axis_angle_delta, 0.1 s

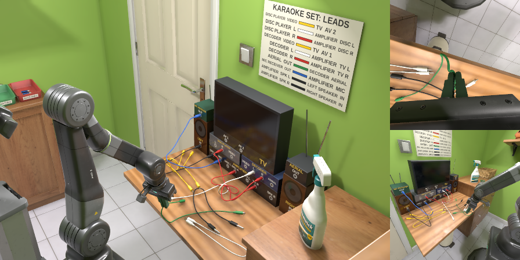R 375 -40 874, 28 5 -96, -19 98 0, 3. Base. Camera -393 -850 1822, 66 57 -49, 65 -76 -1

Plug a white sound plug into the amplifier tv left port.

position: -1.7 0.3 -2.5; rotation: -0.07 0.82 -0.57 5.3; gripper: 0.0
base: 0.0 0.0 0.0
